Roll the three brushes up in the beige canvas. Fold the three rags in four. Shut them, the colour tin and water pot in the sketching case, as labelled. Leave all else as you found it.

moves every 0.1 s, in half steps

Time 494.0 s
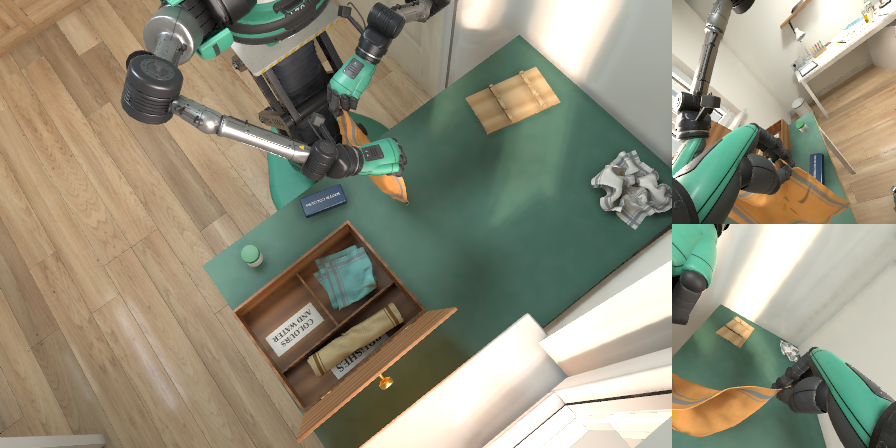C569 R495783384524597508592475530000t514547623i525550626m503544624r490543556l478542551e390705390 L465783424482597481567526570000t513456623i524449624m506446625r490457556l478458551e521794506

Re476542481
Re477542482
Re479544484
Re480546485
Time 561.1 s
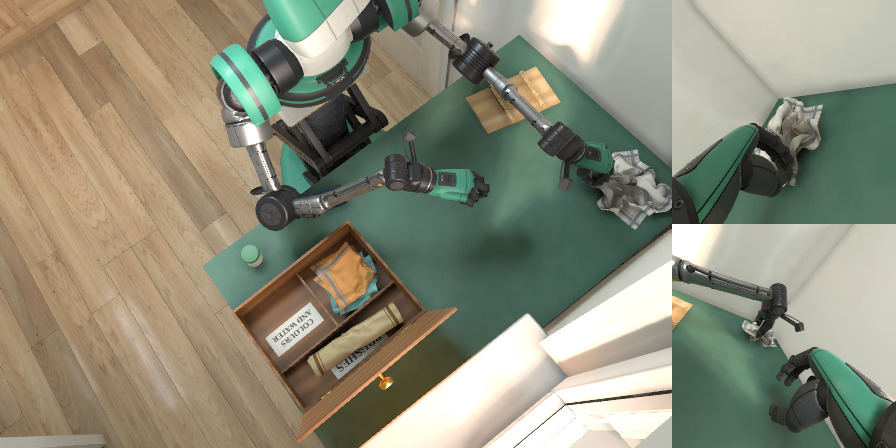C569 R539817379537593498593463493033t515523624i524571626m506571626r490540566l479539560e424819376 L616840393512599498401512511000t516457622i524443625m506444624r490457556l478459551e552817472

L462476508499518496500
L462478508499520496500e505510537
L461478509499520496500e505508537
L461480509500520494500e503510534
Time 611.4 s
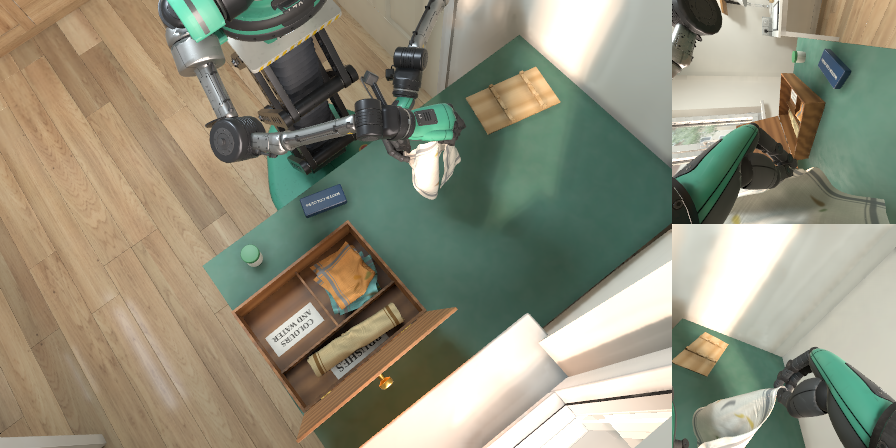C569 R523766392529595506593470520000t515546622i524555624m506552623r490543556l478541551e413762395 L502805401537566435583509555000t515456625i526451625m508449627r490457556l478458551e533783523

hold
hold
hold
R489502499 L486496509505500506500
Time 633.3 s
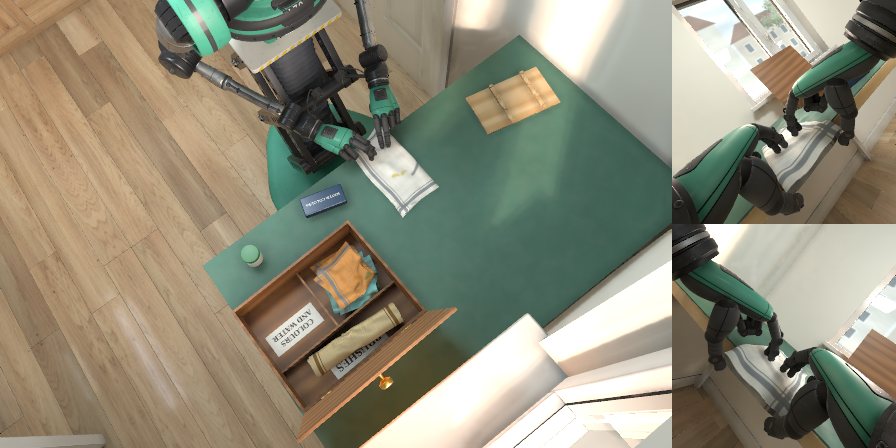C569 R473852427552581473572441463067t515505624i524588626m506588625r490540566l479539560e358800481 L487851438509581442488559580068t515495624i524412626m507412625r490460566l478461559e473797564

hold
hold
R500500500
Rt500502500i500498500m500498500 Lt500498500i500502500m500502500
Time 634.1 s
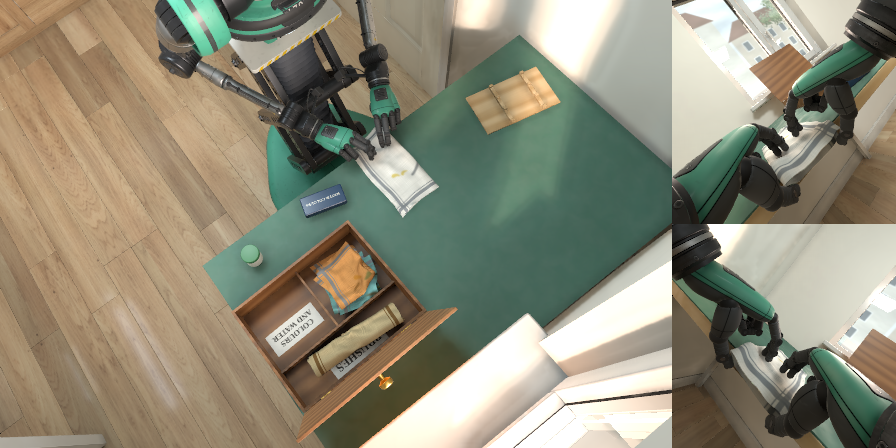C569 R473851427552582474573442463062t515509624i524586626m506586625r490540566l479539560e358800481 L488850438509582443487557581044t516479624i523420625m506420624r490460564l479461557e475797564

R498494501t500504500r500500501l501500500 L498494501503502500500t501484497i500511499m500511499r500500497
R498494501500500503500t500504500i500495500m500495500r500500501 L498496501503502500500t500492499m500508500l500500498
R497496503500500503500t500502500i500495500m500496500l500500501 L500494500503502500500t500499500i500503500m500503500r500500499l501500500
R498496501503498503500t500504500i500498500m500498500r500500499 L500494500503500500500t499505501i500499500m500498501r500500502l500500502
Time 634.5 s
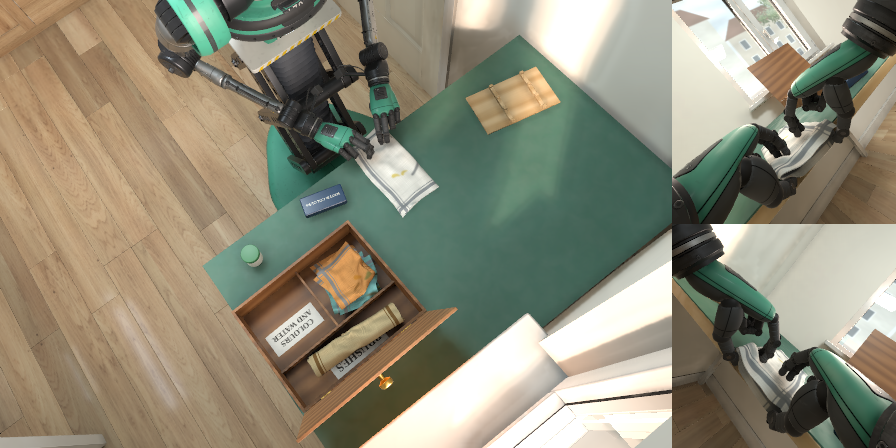C569 R472851428550583475574444463051t515514624i524580626m506580625r490540566l479539560e358800482 L487849439508583445488556582029t516473623i523428625m506429624r490460562l479460556e478796565

R498494501503498503500t500501500i500498500m500498500r499500500 L500494500503500500500t499510502i501496501m500495502l500500502
R500494503t500504500i500495500m500495500r499500500 L498496501503500500500t499506502i501499501m500499502r500500502
R498496504501498504500t500504500r500500501 L497494503504502502500t499503501m500501501r500500502l500500502
R498496504502498506500i500494500m500495500 L497496503506504500500t500497500i500502500m500503500r500500502l500501502
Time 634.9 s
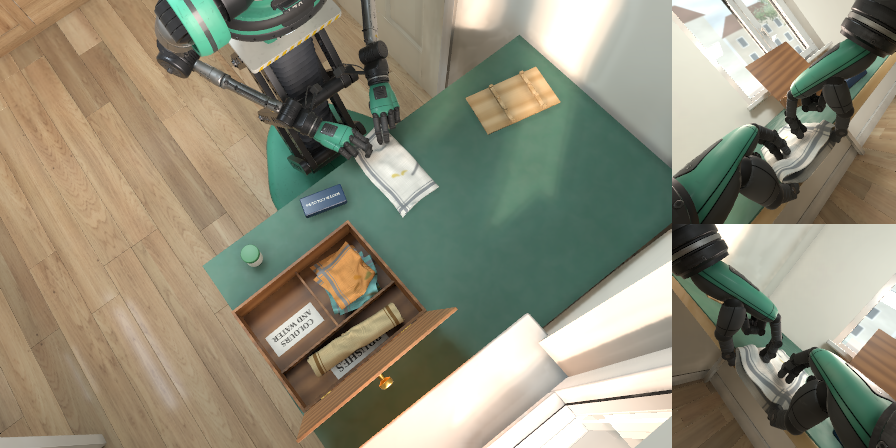C569 R472850429548585477576447464042t515518625i524575626m506575625r490540566l478539560e357799481 L487848439507584447489554584038t515480625i524426626m506427626r490460565l479460558e480796566

R498496501502498506500t500504500i500494500m500495500 L498496501506504500500t500495499i500502500m500502499
R498496501502498506500t500504500i500494500m500495500 L500498503507502502500t501489498i499505499m500505498r500500499l500500499
R498496501502496506500t500504500i500494500m500495500 L498496504507502502500t500496500i500505500m500505500r500500501l501500500
R497496503504496507500t500504500i500494500m500495500 L497496503508504501500t500498500i500505500
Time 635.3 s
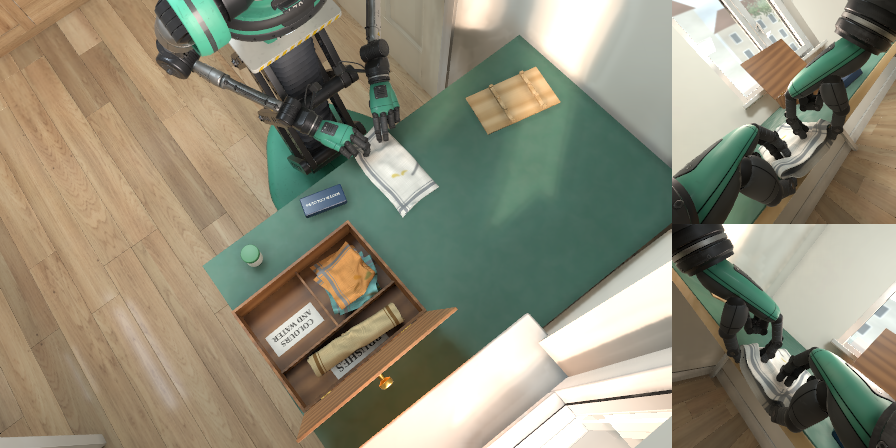C569 R471849429545587479579450464031t515522625i524568626m506569625r490540567l478539560e356800481 L486848440506587451490549586026t516472624i523431625m506432625r490460566l479461559e487795566

R497494503505494509500t500505500i500495500m500495500 L498494501510506499500t499499501i500504500m500503501r500500501
R498494501506492513500t500505500i500494500m500495500 L502492499514508501500t500497500i500505500m500505500l500500501
R500494500506490516500t500505500m500495500 L502492499517510501500i500505500m500505500
R502492499506490516500t500505500i500495500m500495500 L502494499517510501500t500496500i500504500m500505500
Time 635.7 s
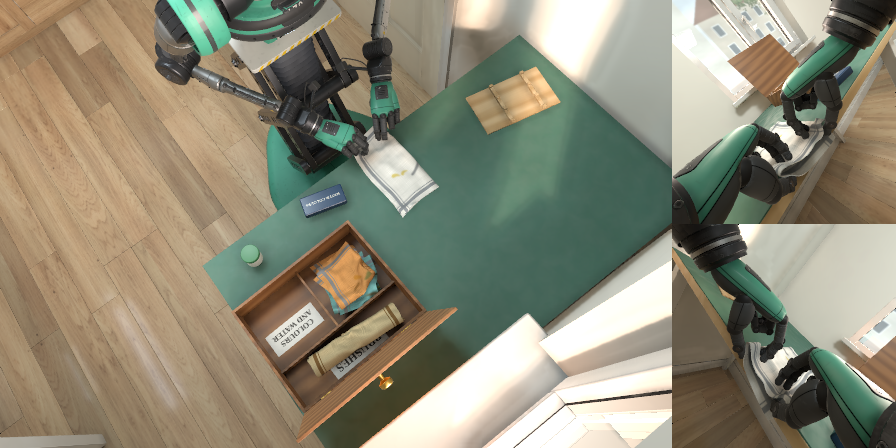C569 R471848430537592485585460467019t515528625i524562626m506563626r490540567l478539560e356801477 L486847440503591460495540591018t515470624i524437625m506437625r490460566l479461560e500793563

R502494499507492515500t500505500m500495500 L500494497515510503500i500505500m500505500
R502494496506492513500t500505500i500495500m500495500 L502494496515508503500t500497500i500505500m500505500
R502496496504492515500t500505500m500495500 L505494496516508500500t500496500i500505500m500505500
R500496494503492513500t499505500i500495500m500495500 L503496497514506498500t500496500i500505500m500505500
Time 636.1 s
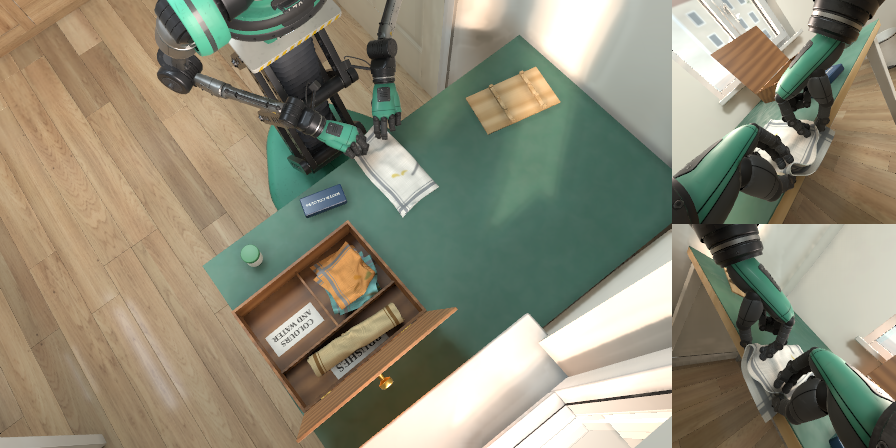C569 R471847429529595491591470471008t516534625i524557626m506557626r490540567l478539560e357802471 L487846440500595470501530595009t515466624i524442625m506443625r490460566l479461560e511791558

R502498496503496510500t499506500i500494500m500494500 L503498497510506499500t500496500i500505500m500505500
R500500497502496506500t500506500i500494500m500494500 L503498500507504502500t500496500i500505500m500505500
R502498499501498504500t500506500i500493499m500494500 L503498500506502500500t500496500i500505500m500506500
R500498500501498504500t500506499i500494498m500494499 L500500500506502500500t500496500i500505500m500506500
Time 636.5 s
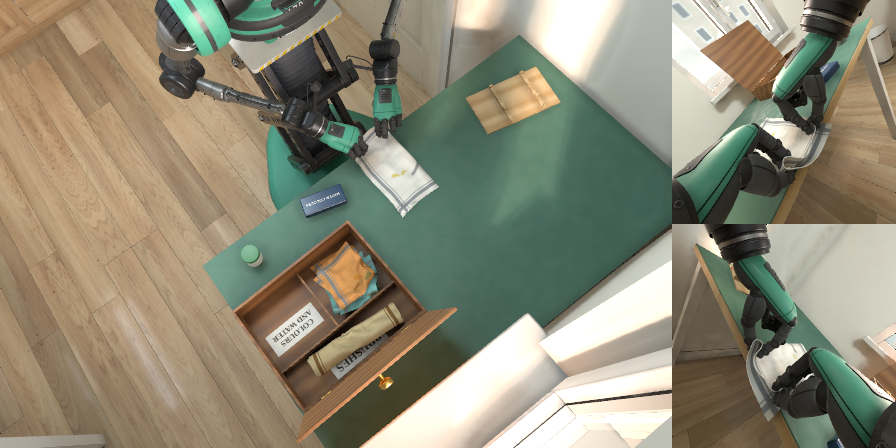C569 R471847429524597493593475473000t515538625i525552626m506551626r490540567l478539560e358804468 L487846440499597475503525597000t515463625i524447626m507448626r490460566l479461560e515789555

R500500500t500508499m500495499 Lt499495500i500506499m500506499e512496493
Rt500507499i498496499m500497499 Lt500493500
Rt501513495i497493497m499494496r500500498l501500499 Li499504499
Rt502521492i496489496m499490494r500500497l501500497 Lt500487495i498507497m499508496r500500499l500500499
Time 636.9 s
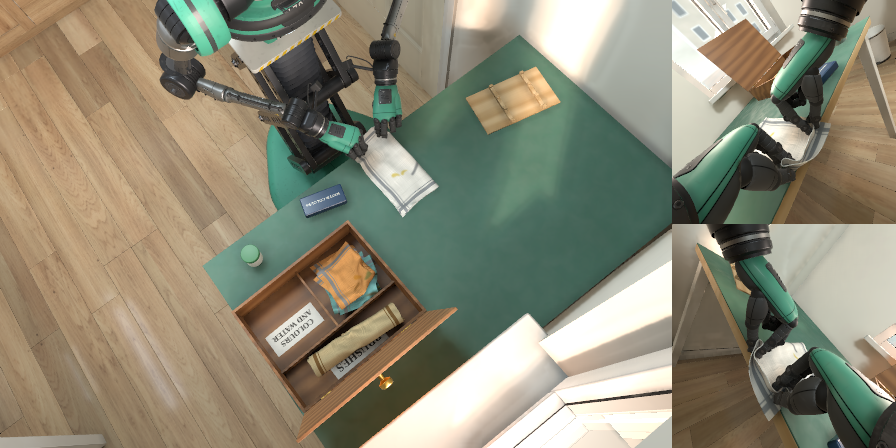C569 R471847429524597493593475473000t515539626i525551626m506551627r490540566l478539560e359804467 L487846440499597476503524597000t515463626i525449626m507449627r490460566l479461560e517789554

Rt503525490i495487495m499488493 Lt501479492i496511496m498512494r500500497l500500497
Ri495487495r500500497l501500497 L502500499t502474489i495513494m497514492l501500497
R499500498r500500497l501500497 Li496511495r500500497
Rr500500497 Lt502474490r500500497l501499498
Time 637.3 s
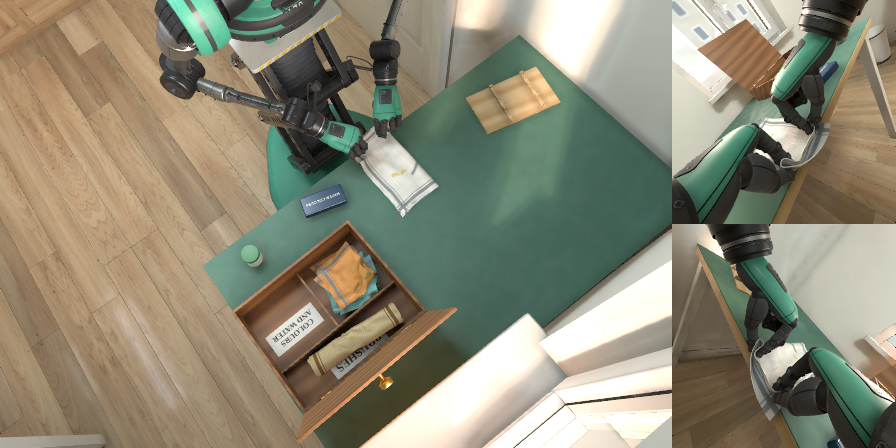C569 R471847429524597493593475473000t515540625i524551626m509550626r490540562l479539556e359804467 L487846440499597476503524597000t516463626i523450626m509450627r490460563l479461557e517789554

Rr500500497l500500498 L501500502m496513493r500500497l500500498
Rr500500497l500500498 Lr500500497l500500498
Rl500500498 Lr500500497l500500498
Rr500501498l500501498 Ll500499498
Rr500501498 Lr500499497l500499498
Rl500501499 Ll500499498
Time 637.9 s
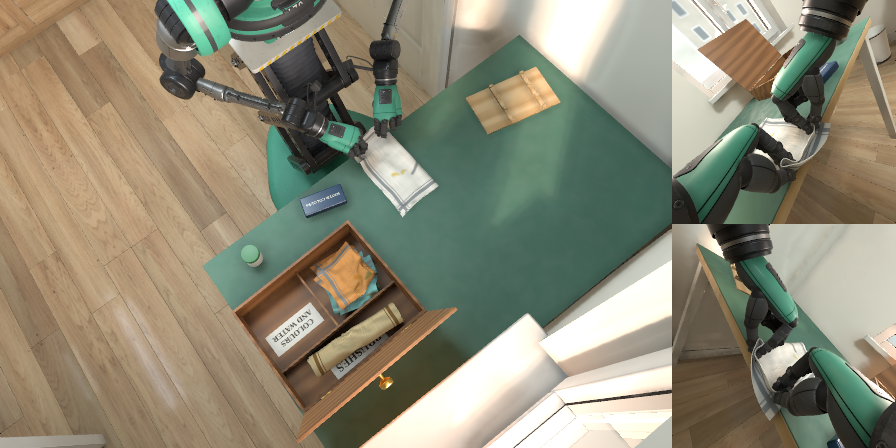C569 R471847429524597493593475473000t515540625i524551626m508550626r490540558l479540552e359804467 L487846440499597476503524597000t516463626i525451625m509450627r490460559l479460553e517789554

Rt502523491
R500498500499500498500t502517493i498491496m497493495r500500501l500500501 Lr499499499l500499499
R498498501499502496500t501509497i499496498m498497498r500500503l501499505 Ll500499499
R498496501498504494500t500497499i500507500m499506499r500500507l500499504 Lr499499499
R497496503498504494500t500502499i499503500m499503500 Lr500498499
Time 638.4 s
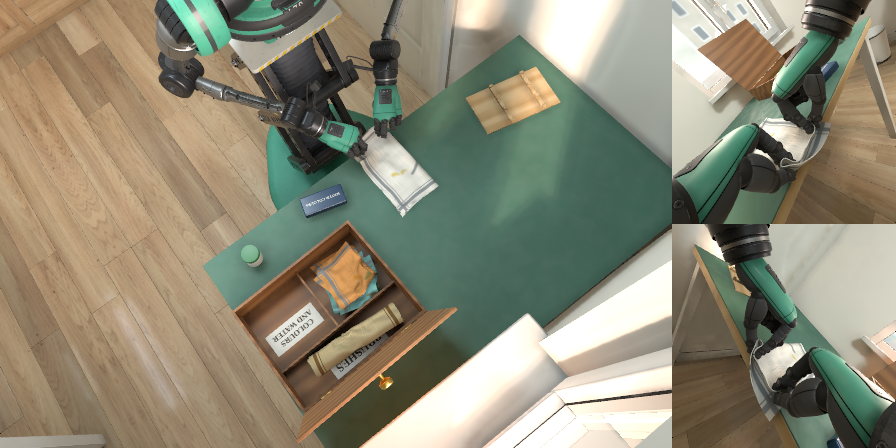C569 R471847429526596492592473472000t515539625i524552626m507551625r491540560l479540555e358803469 L487846440499597476503524597000t516463626i525451625m509450627r490458557l478458551e517789554

R500494503498504491500t500497499i499505498m499508500l500500502
R500494503498504491500t500499500i500503499m500503500r499500502
R500496503499504493500t500493500i500508500m500507500r499500502l500500502
R498496504496504493500t500497500i500504501m500502500l500500502
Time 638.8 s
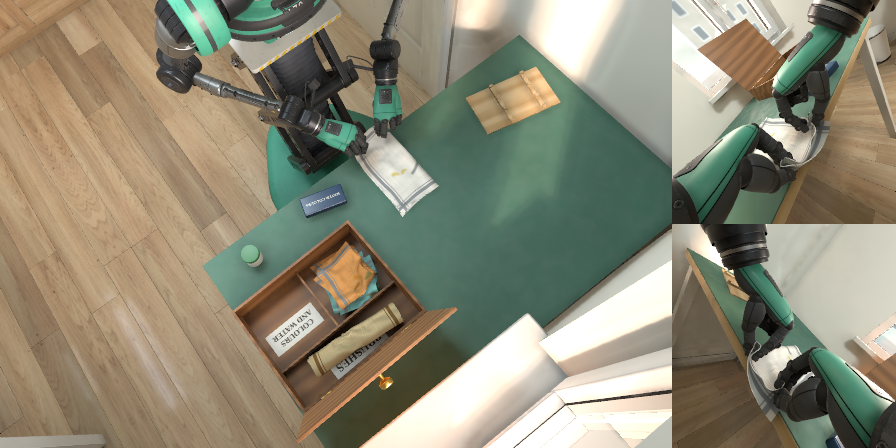C569 R471846429530595490590468470004t515537624i523556625m506557625r490540565l479539557e356802471 L487846440499597476503524597000t516463626i525451625m509450627r490457556l478458551e517789554

R495496510497506490500t500492500i500507500m500507500r500500501
R492496515494508487500t500497500i500502500m500502500
R489498517494510484500t500493500i500507500m500507500l500500501
R489498517493510482500t500498500i500502500m500502500
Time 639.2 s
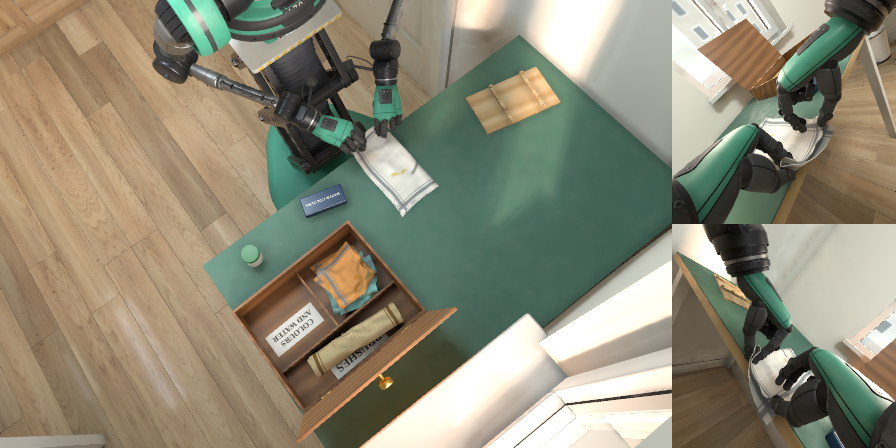C569 R469845431538591485585459466017t515531624i523563625m506563625r490540566l478539559e354799478 L487846440499597476503524597000t516463626i525451625m509450627r490457556l478458551e517789554

R489498517493510482500t500493500i500507500m500507500
R489500515491508484500t500498500i500502500m500502500
R493508511494508487500t500493500i500507500m500507500
R498514504495506488500t500498500i500502500m500502500
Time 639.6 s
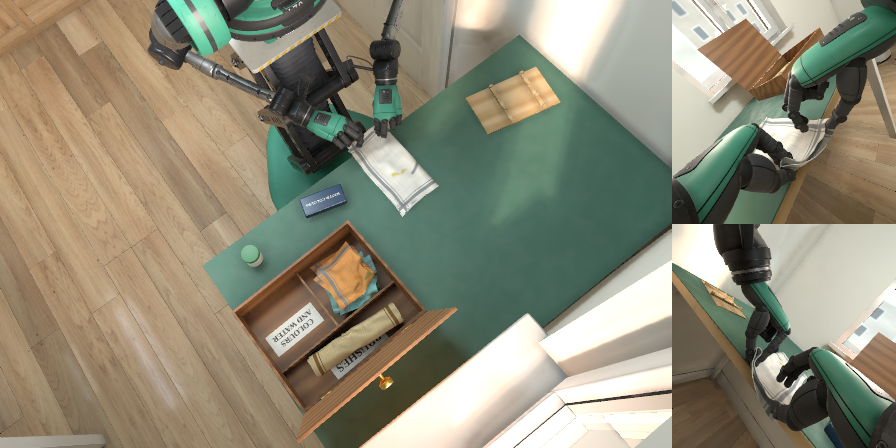C569 R468845434547585477577448464028t515526624i523569625m506569625r490540566l478539559e352795486 L487846440499597476503524597000t516463626i525451625m509450627r490457556l478458551e517789554

R501516502495504488500t500493500i500507500m500507500
R500518500494504490500t500498500i500502500m500502500
R502522499t500494500i500505500m500505500
R505526496
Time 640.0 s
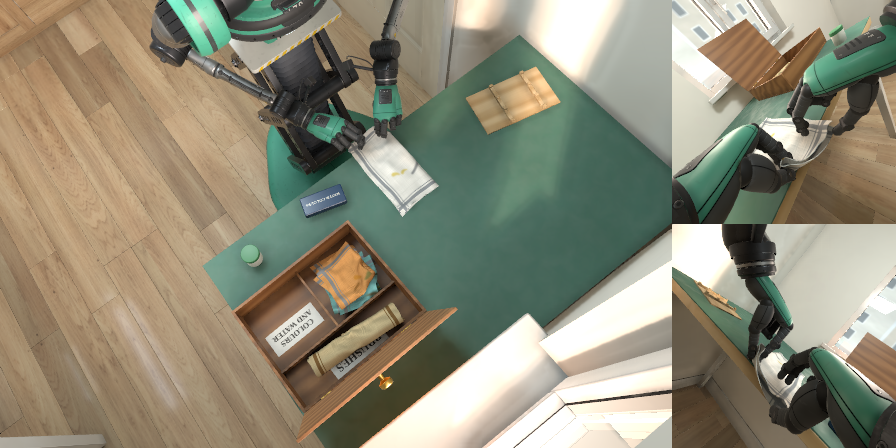C569 R468849434552581473572441463038t514521624i523574625m506574625r490540566l478539559e354795487 L487846440499597476503524597000t516463626i525451625m509450627r490457556l478458551e517789554

R509516489502500499500
R511506485
R511500485500500500500
R511500485
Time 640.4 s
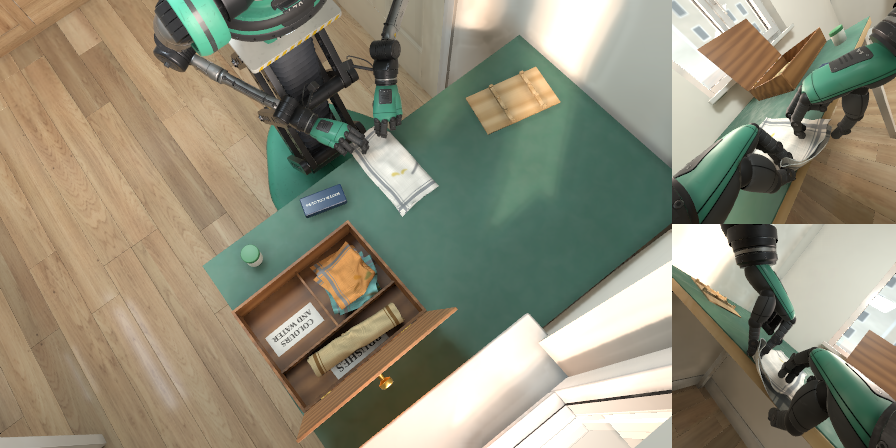C569 R470851432553581474572441463044t514517624i524576625m506576625r490540566l478539559e355798485 L487846440499597476503524597000t516463626i525451625m509450627r490457556l478458551e517789554

R511500485
R510500487
R507498489
hold
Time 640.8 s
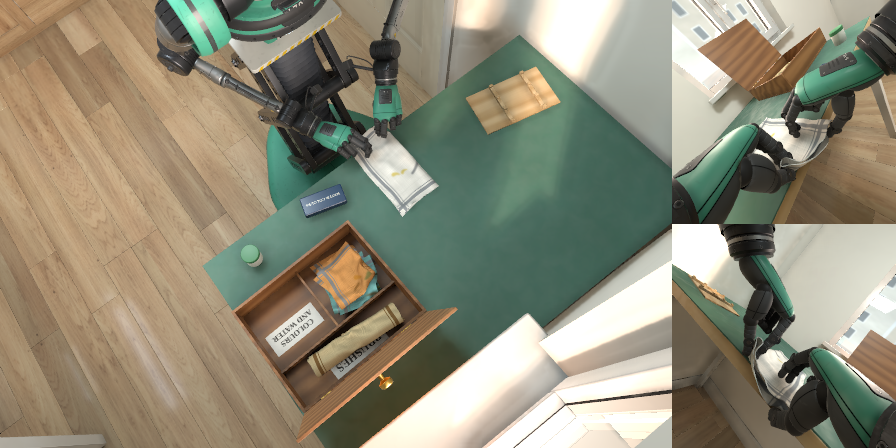C569 R472851429552581473572441463044t514517624i524576625m506576625r490540566l478539559e357799483 L487846440499597476503524597000t516463626i525451625m509450627r490457556l478458551e517789554

hold
hold
Rt501501500i500499500m500499500
R503498497t501503500i500497500m500497500
R503496497501500502500t501505500i500499500m500498500l501500500
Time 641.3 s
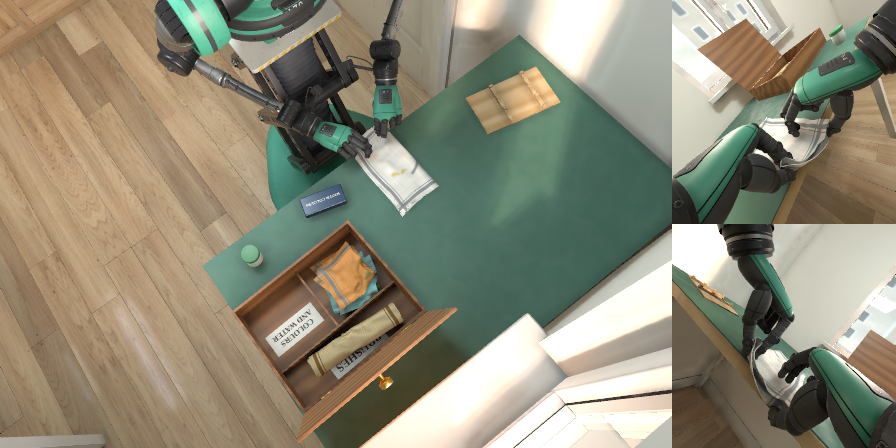C569 R472851429552581473572441463042t515518624i524575625m506575625r490540566l478539559e357799482 L487846440499597476503524597000t516463626i525451625m509450627r490457556l478458551e517789554

R502494499502498506500t501510499i500496500m500496499r500500498l501500498
R498494501504498507500t499500500i501500500m500499500r500500501l501500500
R498494501504498507500t500504499i500496499m500496499r500500499l500500499
R498494501504496507500t499499500i500498500m500499500r500500501l500500501
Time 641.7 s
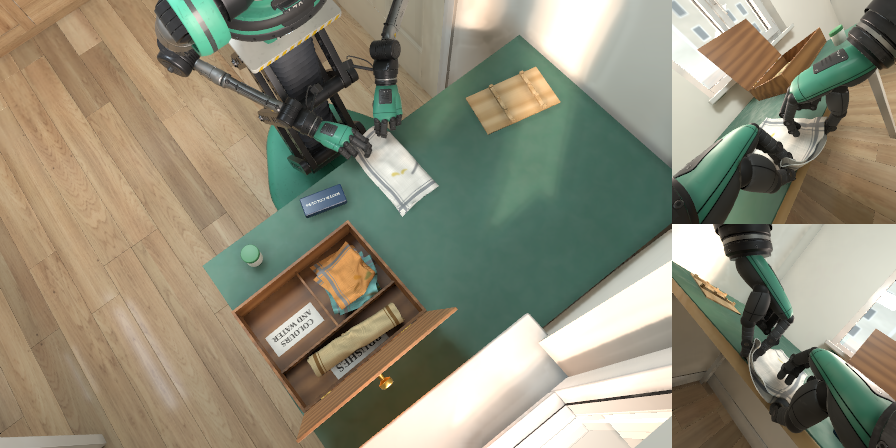C569 R472850429550583475574445463034t515523624i524573625m506573625r490540566l479539559e357799482 L487846440499597476503524597000t516463626i525451625m509450627r490457556l478458551e517789554

R498494501504494507500t500501500i500499500
R498494501504494507500t500506499i500498500m500498500r500500499l500500499
R498494501505496509500t500502501i500497501m500496501r500500501l500500501
R498494501505494512500t500503501i500496501
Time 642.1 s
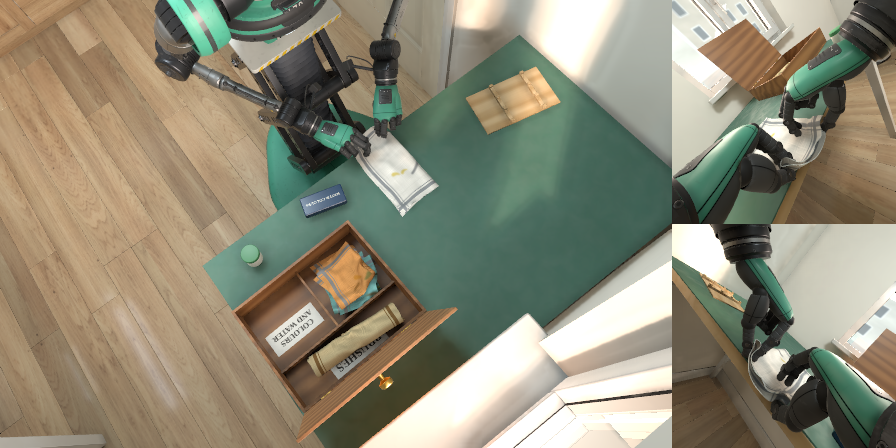C569 R472849429546586479579450464029t515526623i524571625m506570625r490540565l479539559e356800479 L487846440499597476503524597000t516463626i525451625m509450627r490457556l478458551e517789554

R500492500504492515500t500501501i500496500m500496500r500500501
R499494498506490516500t500504500i500493500m500495500
R499494498509490516500t500505500i500493500m500495500
R500496497507492515500t500505500i500494500m500495500
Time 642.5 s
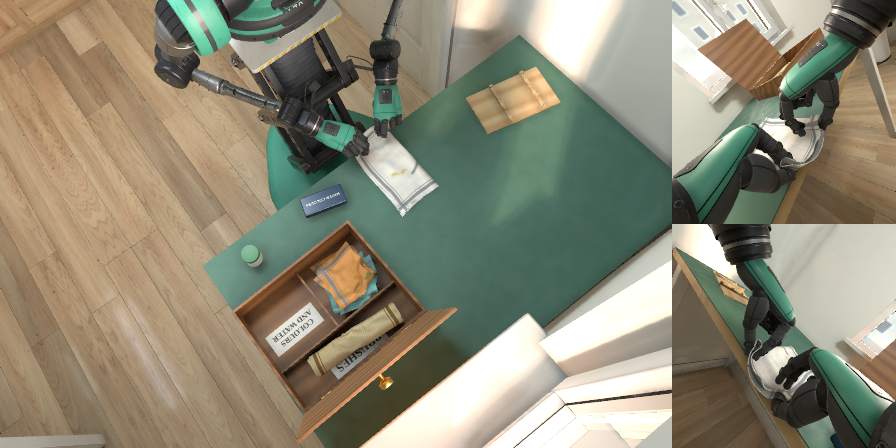C569 R471848429538591485585460467021t515529625i524564626m506565625r490540566l479539560e355801473 L487846440499597476503524597000t516463626i525451625m509450627r490457556l478458551e517789554

R502494496504492515500t500504500i500493500m500495500
R503496497504492515500t500505500m500495500
R502496496504492515500t500505500i500494500m500495500
R500498497503496510500t500505500i500493500m500495500
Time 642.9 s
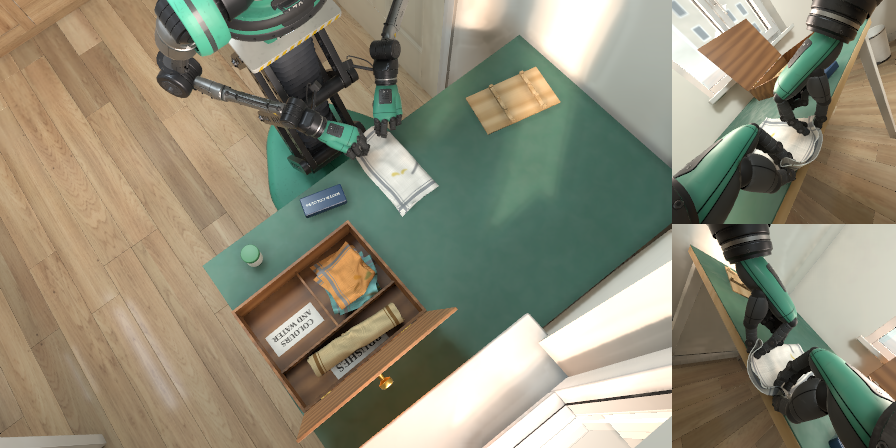C569 R471848429528595491591470471008t515534625i524557626m506559626r490540566l479539560e357803467 L487846440499597476503524597000t516463626i525451625m509450627r490457556l478458551e517789554

R500498497502498506500t500505500i500493500m500495500
R500498500501498504500t500505500i500492499m500494500
R500498500501496504500t500506499m500494499
Rt500508499m500494499
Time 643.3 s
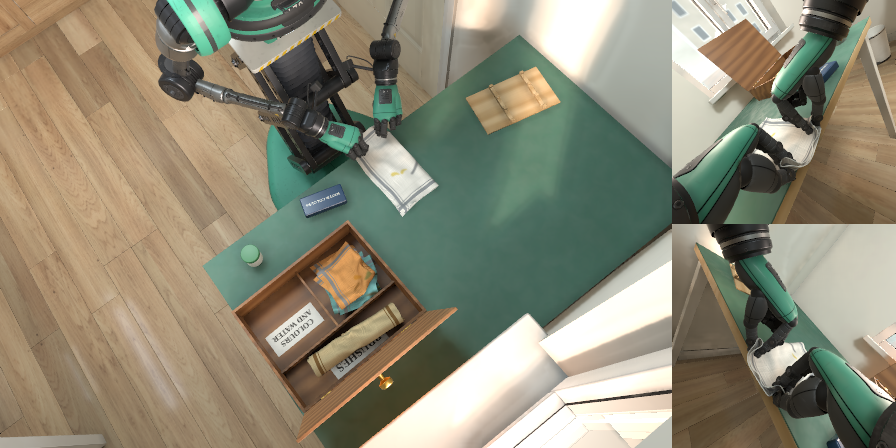C569 R471847429524597493593475473000t515538625i525550626m506553626r490540566l479539560e358804465 L487846440499597476503524597000t516463626i525451625m509450627r490457556l478458551e517789554

Rt500507499i498496499m500497499
Rt501514496i497493498m499494497r500500498l500500498
Rt502522492i496489496m499490495r500500497
Rt503525489i495487494m499488493r500500497l501500497
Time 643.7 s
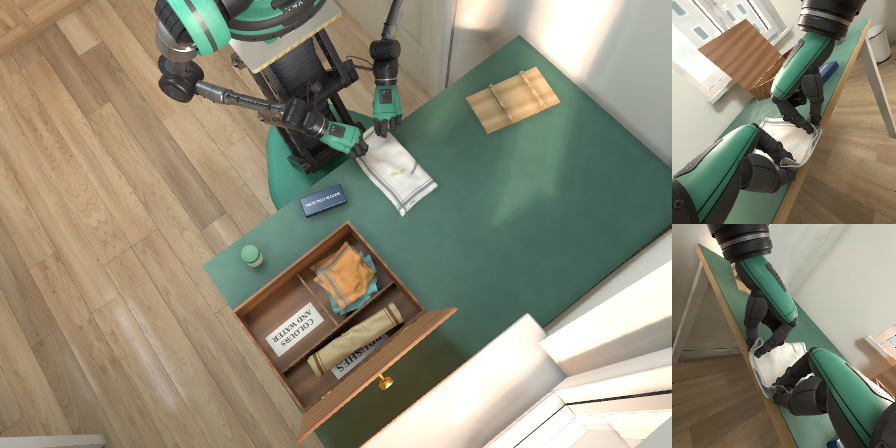C569 R471847429524597493593476474000t514539626i525549626m507552626r490540564l478539558e358804465 L487846440499597476503524597000t516463626i525451625m509450627r490457556l478458551e517789554

Rt503525490r500500497l501501497
Rr500500497
Rr500500497l501500498
Rr500500497l500500498
Rl500500498
Rr500501497l500500498
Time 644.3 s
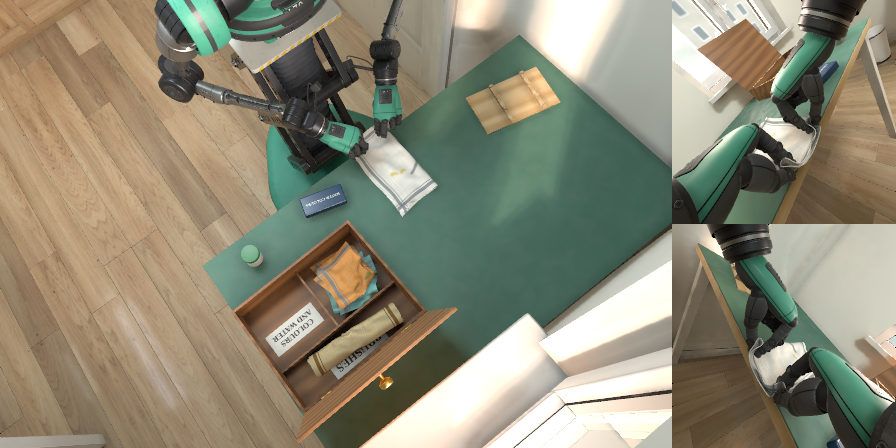C569 R471847429524597493593476473000t515540625i524551626m509552626r490540559l479540553e358804465 L487846440499597476503524597000t516463626i525451625m509450627r490457556l478458551e517789554

Rl500501498
Rr500501498l500501498
Rr500501498
R502498499l500501499 L500498500
R502486496498496491500r500501499l500501499 L503486497
R502470493495492481500r499502499 L506472492
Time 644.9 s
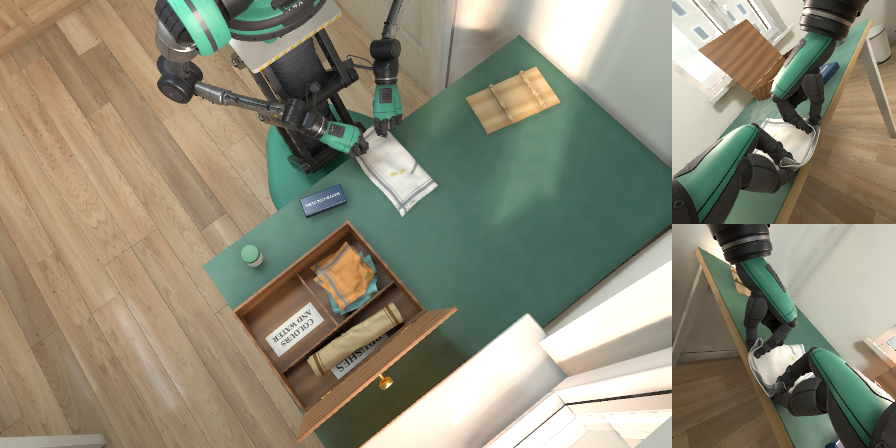C569 R471845428527596493593472475000t515540625i523551626m509552626r490542556l478542551e357804464 L488844440499597476503524597000t516462626i525451625m509450627r490457556l478458551e517789554

R502462490493490477500 L507462489
R502462490495492478500 L507462489
R505466488498494486500 L508464488
R510468487 L510468487
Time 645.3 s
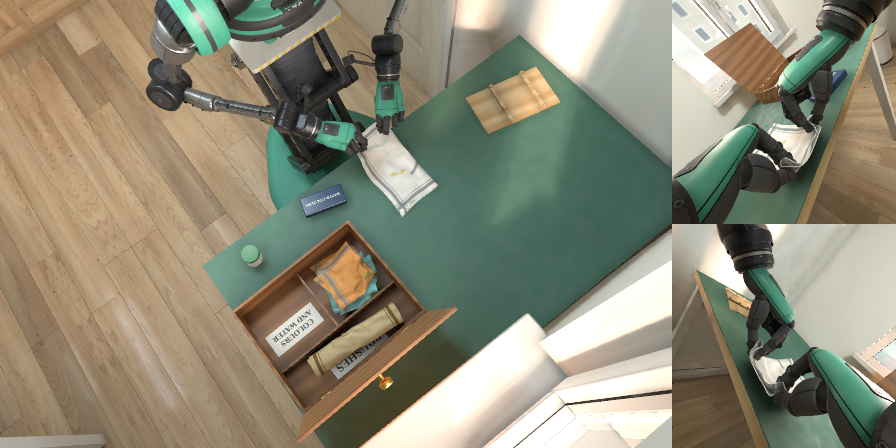C569 R472839426539592492590460481000t515540625i523551626m509552626r490543556l478542551e351801458 L489838438499597476503524597000t516462626i525451625m508450627r490457556l478458551e520787552

R512468487 L511468485
R512470487 L511470485
R511470485 L510470484
R511472485 L511470483
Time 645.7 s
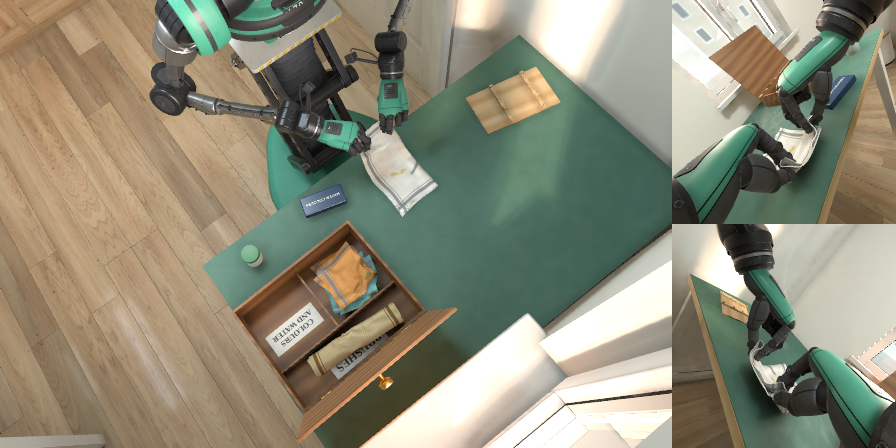C569 R475832423539592492590460481000t515540625i523551626m509552626r490543556l478542551e354802455 L491832435499597476503524597000t516462626i525451625m508450627r490457556l478458551e523786549

R514476480 L516476479
R519482473501502502500 L519482473
R522486471503502503500e534514484 L521486472
R522486471503502503500 L522486471500500503500
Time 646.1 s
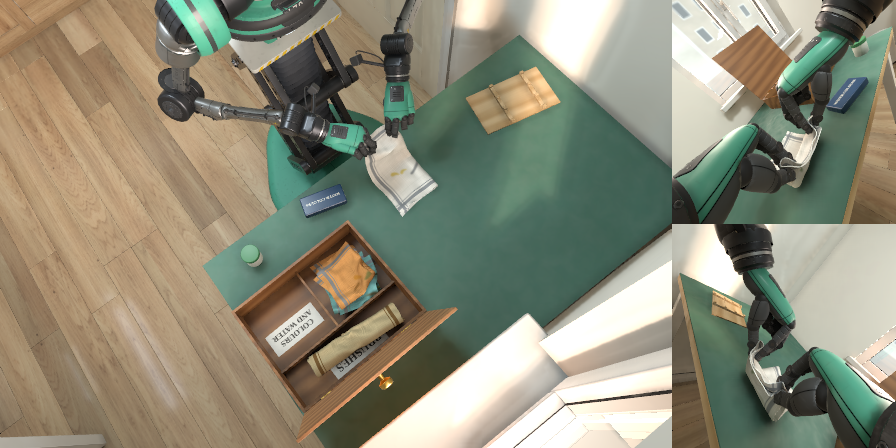C569 R478828418538592493590461480000t515540625i523551626m509552626r490543556l478542551e359804451 L495827430499597476504524597000t516462626i525451625m508450627r490457556l478458551e525786545

R521486472 L522486471
R521484472503500503500 L522486471501500502500
R521486472 L521486472
R522488471503502503500 L522488471501498502500
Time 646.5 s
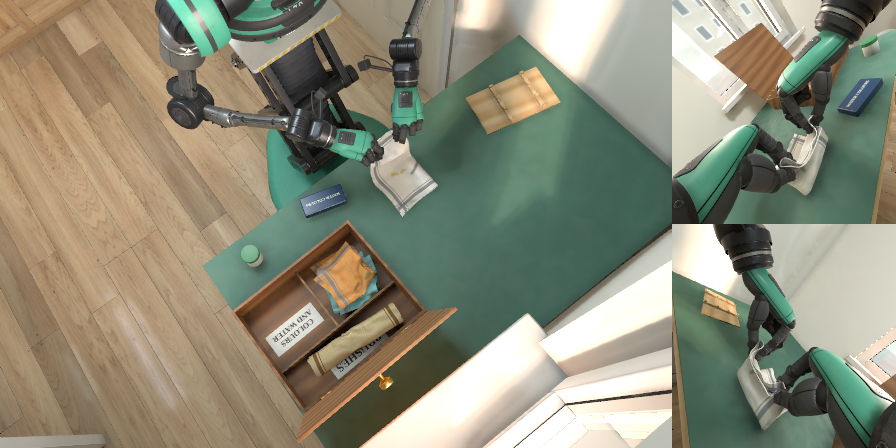C569 R483825412536593494591463479000t515540625i523551626m509552626r490543556l478542551e365806446 L500825423498597477503523597000t516462626i525451625m508450627r490457556l478458551e527787539

R527498467505502506500 L526498465502498506500
R530506461511502509500 L530508461505500509500
R532512457513502510500 L533512459507502512500
R531512456516502510500 L533512459507500512500
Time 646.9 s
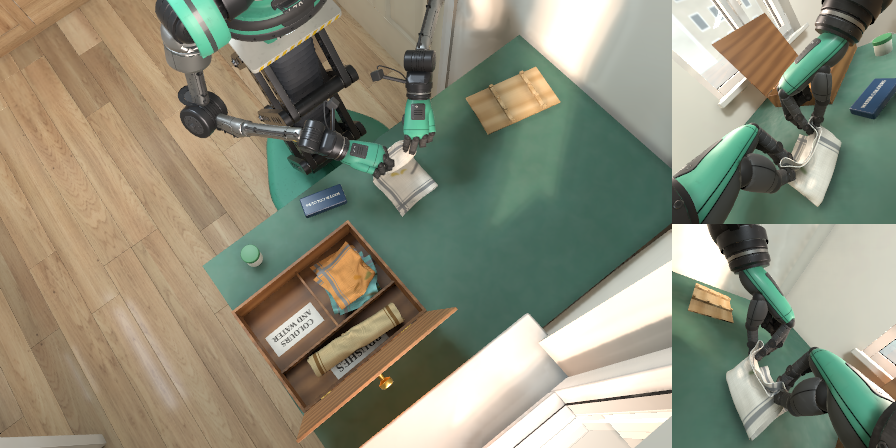C569 R489827404531595501592471475000t515540625i523551626m509552626r490543556l478542551e375806439 L506826415491598481502519598000t516462626i525451625m508450627r490457556l478458551e529787532

R530512459516502510500 L533512459507500512500
R529512460513502510500 L530514461507500512500
R526518465516500510500 L527518467507500515500
R521524469519500510500 L524524472509500516500
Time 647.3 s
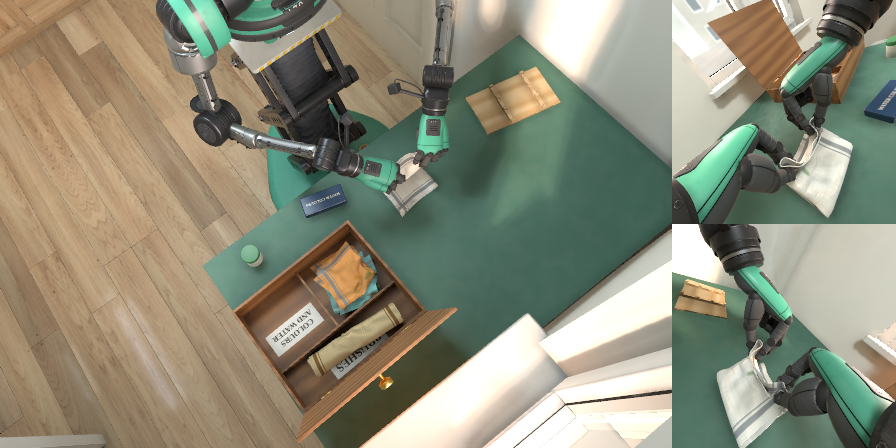C569 R495831396523596512594481472000t515540625i523551626m509552626r490543556l478542551e385805431 L511830408482597487501513599000t516462626i525451625m508450627r490457556l478458551e530787523

R521526472520500512500 L522528473509502516500
R521528472519500510500 L521528475510502515500
R519528473519498510500 L521528475511502517500
R518528475519498510500 L521528475511502517500
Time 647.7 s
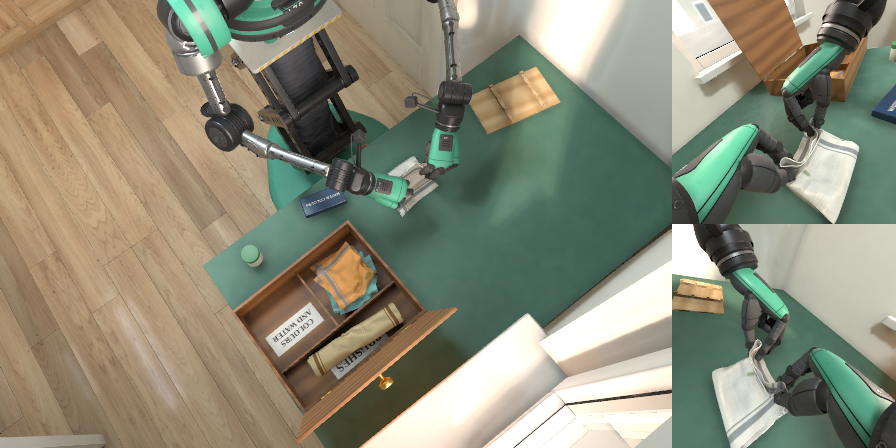C569 R498836392517596524595491470000t515540625i523551626m509552626r490543556l478542551e394802425 L514835403472596494501507600000t516462626i525451625m508450627r490457556l478458551e529787514

R514524480516498507500e530478470 L516526481509502514500
R511522485512500505500e516480473 L510524487505500509500
R505522488508500504500e512484477 L508522491504500507500
R506522492508498504500e513486481 L508522491504500507500
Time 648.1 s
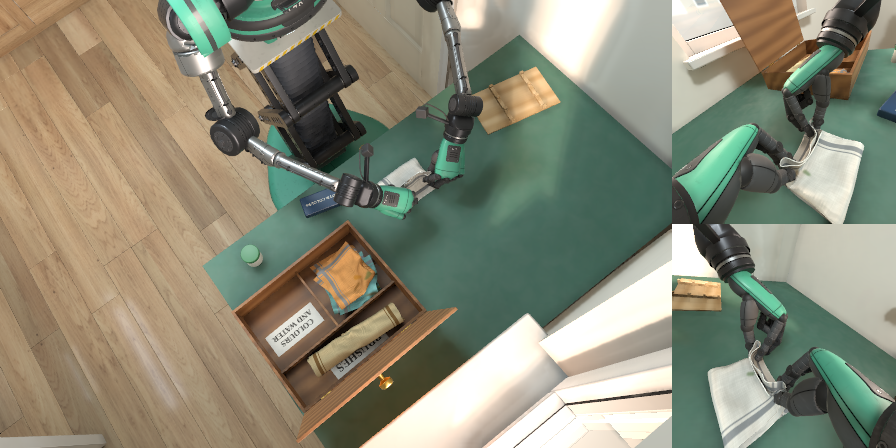C569 R500841389512593534596498471000t515540625i523551626m509552626r490543556l478542551e399798420 L517840400464593499502502600000t516462626i525451625m508450627r490457556l478458551e527787508

R508522491507498502500e516486481 L508522491504502507500
R508520488507500502500e516486484 L508522491505502506500
R505514493506500500500 L505512493
hold
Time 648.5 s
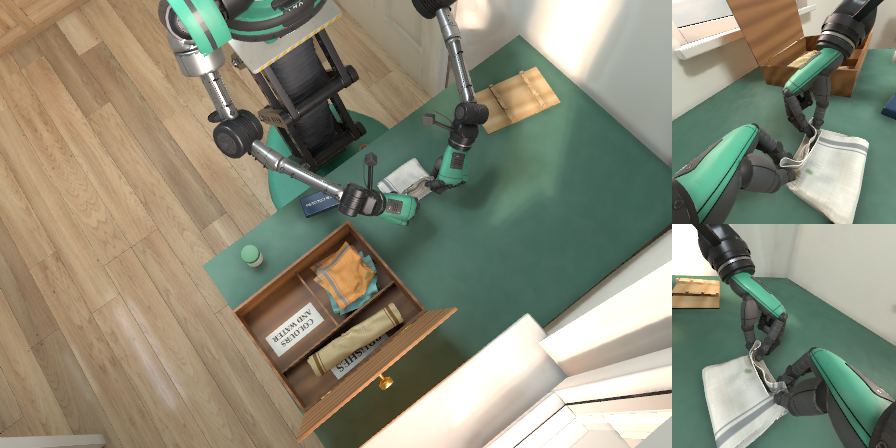C569 R502845387511591539596501472000t515540625i523551626m509552626r490543556l478542551e402795417 L518844398460592502503499600000t516462626i525451625m508450627r490457556l478458551e525787503

R498498501500500500500
hold
hold
hold
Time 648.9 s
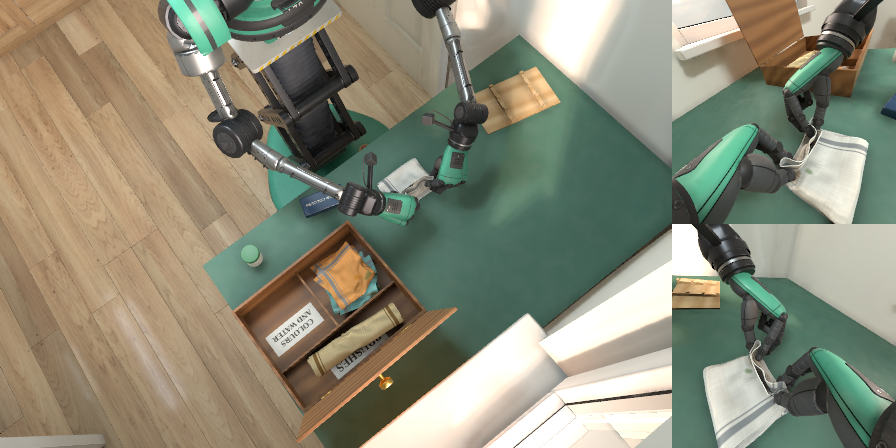C569 R501845387510592539596501472000t514540625i523551626m509552626r490543556l478542551e402795417 L518844398460592502503499600000t516462626i525451625m508450627r490457556l478458551e526787503

R497500505 L495500507
R492498512t503523491i497487495 L492498512t501475490
R492498512t502516494i498492497m497493496r500499502l500499501 L493498511t500482493i497505498m497507495r500501502l500501501
Rt501502498i500506501m498502498r500499504l501498505 L497498505t499496497i499495501m498496498r500501504l501501503
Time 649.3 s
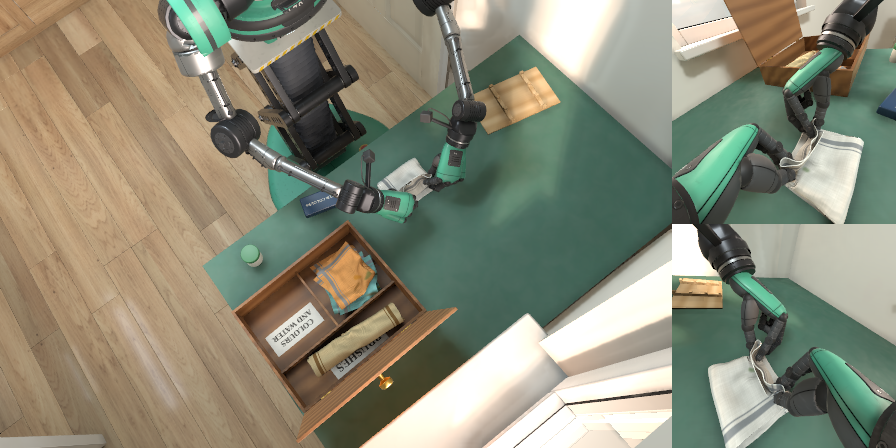C569 R500845389510592539596501472000t515539625i524550626m509552626r490543556l478542551e400796418 L517844400460592502503499600000t516462626i525451625m508450627r490457556l478458551e526788505

Rt500493499i500511500m498509499r501497507 Lt499505498i500489500m499488499r500502508l501503506
Rt501492499i500513501m499511500r500498508 Lt500507499i500487500m499487499r500501505l501502507
Ri500512500l500500502 Lt500509500i499489499
Ri500505499m499504500l500500502 Lt500504501i499495500m500496500r500500502
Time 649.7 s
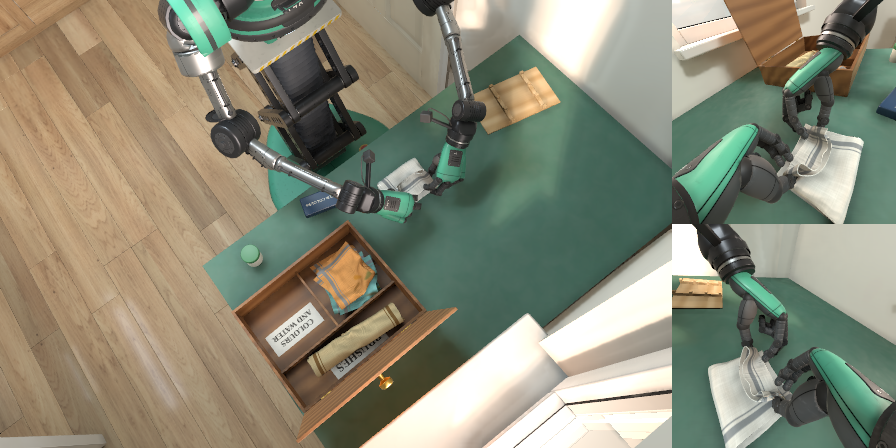C569 R500845389510592539596501472016t515531624i524563626m506563626r490540565l478540556e400796418 L517844400460592502503499600016t515469624i524438625m506437625r490459563l479461559e526788505

Rt500499500m499500500 Lm500500501r500500502l500500501
Rm500499500r500500501l500500502 Lr500500502l500500501
Lm500501500
Lr500501501
Rl501499501 Lr500501501
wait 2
R500500497 L502500499
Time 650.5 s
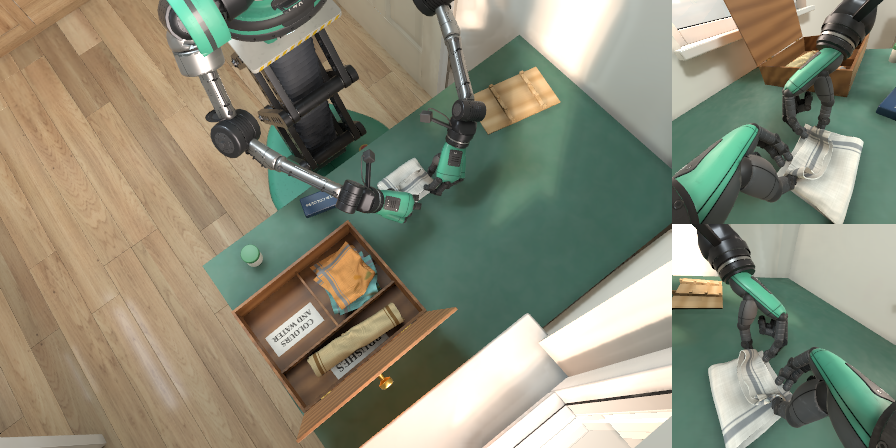C569 R500845389510592539596501472016t515531624i524562625m506562625r490540566l479539559e400796418 L517844400460592502503499600016t515469625i524437625m506438625r490460566l479461560e526788505

R507500489 L507502489
R514500480 L514502480
R519498476 L518498475
R518494475 L518494475
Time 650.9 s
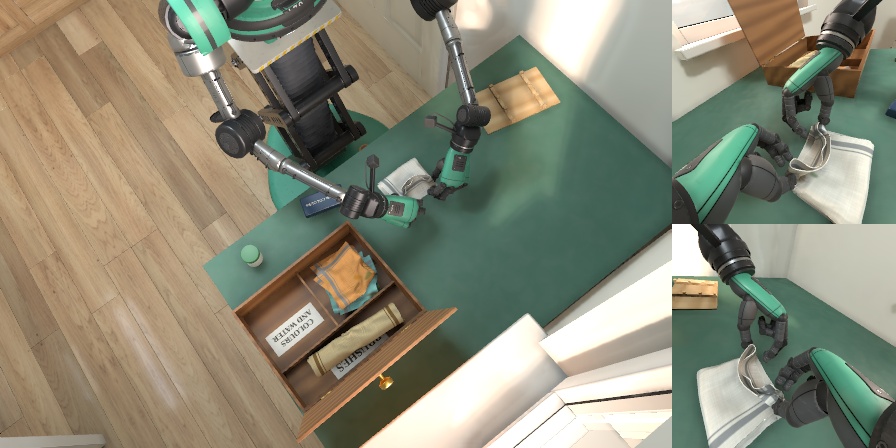C569 R503845385510591539596501472016t515531624i524562625m506562625r490540566l479539559e404794416 L520844396460592502503498600016t515469625i524437625m506438625r490460566l479461560e525787501

R516486476 L518486477
R516476479t500497500i500503500m500503500 L516476479t500502500i500498500m500497500
R511458485 L511458485t500503500i500497500
R505444493m500503500 L506444492t500502500i500498500
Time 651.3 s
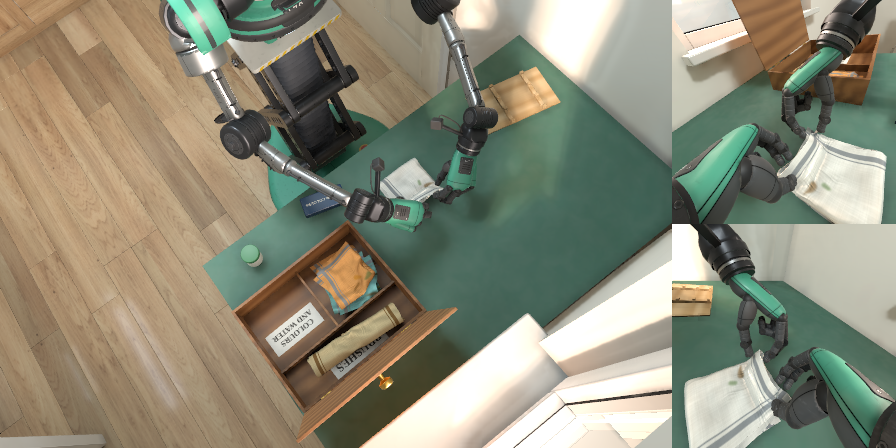C569 R506840381510591539596501472020t515529624i524565625m506564625r490540566l479539559e408791413 L522840392460592502503499600019t515470625i524436625m506436625r490460566l479461560e525784496

R497448505497508503500t500493500i500507500m500507500 L510448502496500495500t500506500i500495500m500495500
R490462516492514506500t500493500i500507500m500507500 L515466511494502492500e521490524
R487472524490518506500m500506500 L516478516492502491500
R487472524490518506500 L519478516492502491500
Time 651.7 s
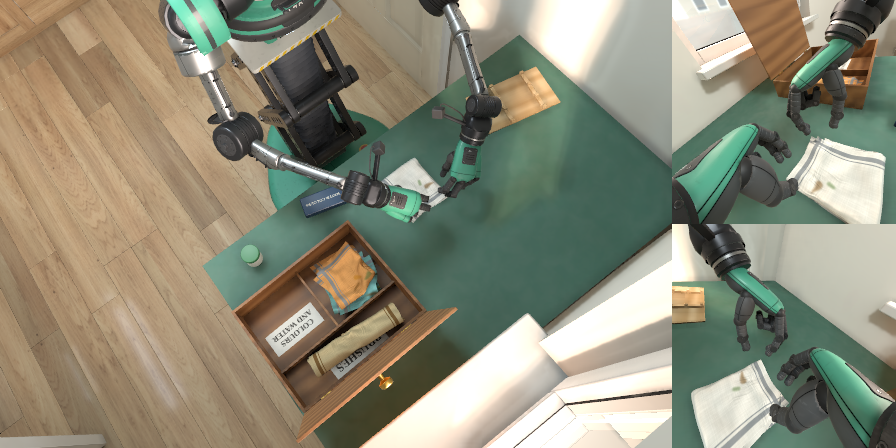C569 R504831384511594533593503462035t515522624i524572625m506572625r490540566l479539559e403793414 L526831394465594499504503600030t515476625i524431625m506431625r490460566l479461560e529782500

R488476526491518505500 L519480516492502491500
R488478526492518506500 L519480516492502491500
R489482530491518508500 L517482517492502491500
R489486533490518506500 L517484520492502491500
